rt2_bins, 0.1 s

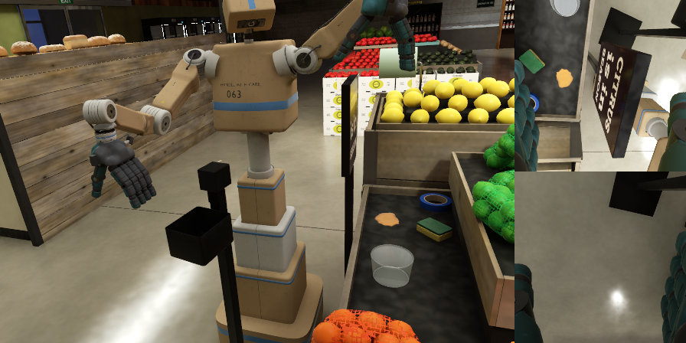R 662 -241 238, 0 0 -100, 0 100 0, 156, tips 0 -96 181, 43 93 184, 14 93 184, -14 93 184, -43 93 184. L 396 518 592, 11 -16 -98, 17 -97 18, 156, tips 0 97 180, 43 -93 183, 14 -93 183, -14 -93 183, -43 -93 183. Camera 1535 582 706, -87 -34 -36, -33 94 -8

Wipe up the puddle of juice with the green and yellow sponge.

0 128 128 128 128 128 128 0 128 128 128 128 128 128 128 128 128 128 128 128 128 128 128 137 132 122 113 124 144 0 128 128 128 128 128 128 128 128 128 128 128 128 128 128 128
